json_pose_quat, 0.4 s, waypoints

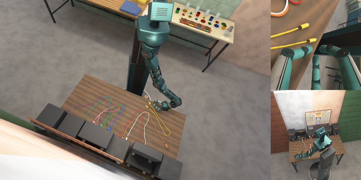R 264 154 47, -49 -67 -56, -86 28 42, 21, tips 0 -18 152, 16 9 153, -16 9 152. Base. Camera 807 -231 1374, -46 12 -88, 6 99 11
{"arm": {"position": [0.264, 0.154, 0.047], "rotation": [0.459, 0.593, -0.654, 0.096], "gripper": 0.021, "thumb": [0.000, -0.018, 0.152], "index": [0.016, 0.009, 0.153], "middle": [-0.016, 0.009, 0.152]}, "base": [0.000, 0.000, 0.000]}

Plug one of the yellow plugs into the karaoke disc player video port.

{"arm": {"position": [0.293, 0.142, 0.048], "rotation": [0.441, 0.429, -0.788, -0.013], "thumb": [0.000, -0.019, 0.153], "index": [0.017, 0.009, 0.153], "middle": [-0.016, 0.010, 0.152]}}
